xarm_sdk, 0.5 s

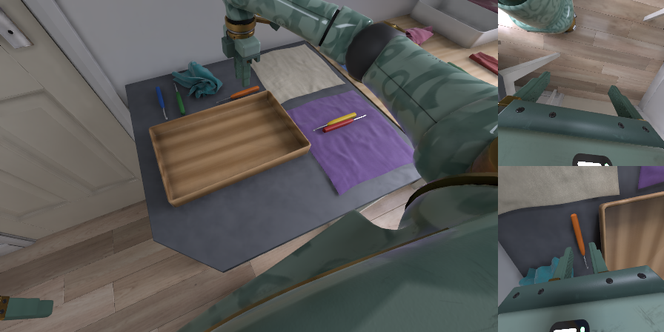R 635 -283 62, 1 0 -100, -100 7 -1, 30. L 335 300 64, -7 0 -100, 17 99 -1, 110. Base. Head -31 59. Camera 192 -35 426, 43 -27 -86, -52 -85 0
right.set_servo_cartesian([634.9, -282.8, 62.3, -179.5, -0.1, -93.8])
right.set_gripper_position(234)
left.set_servo_cartesian([334.8, 299.9, 63.8, -179.3, -4.2, 170.2])
left.set_gripper_position(850)
base.move(0.0, 0.0, 0.0)
head.move(-31.4, 59.4)

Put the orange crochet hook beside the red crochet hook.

right.set_servo_cartesian([639.2, -279.9, 30.5, -179.8, -0.5, -93.7])
left.set_servo_cartesian([334.8, 299.8, 63.8, -179.3, -4.1, 170.1])
